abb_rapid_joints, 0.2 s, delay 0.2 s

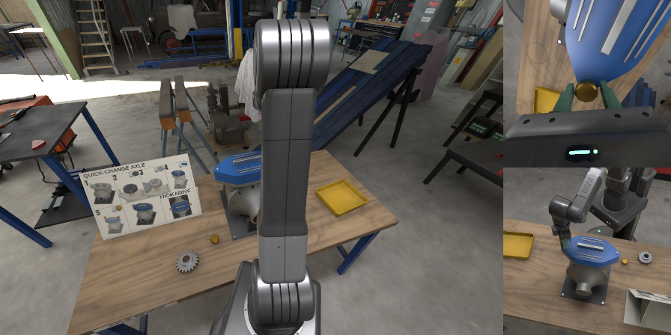R joints -18 31 82 0 68 46, 546 91 312, 0 0 -100, 47 88 0, 46. Torso joints 464. Camera -88 23 793, 72 20 -67, 27 -96 0
MoveAbsJ [-18.2,30.7,81.8,-0.2,67.7,46.5], vmax, fine, tool0;
g_MoveTo 45.9;
Set_torso [464.5];

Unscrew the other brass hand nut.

MoveAbsJ [-18.2,30.4,82.1,-0.1,67.4,101.9], vmax, fine, tool0;
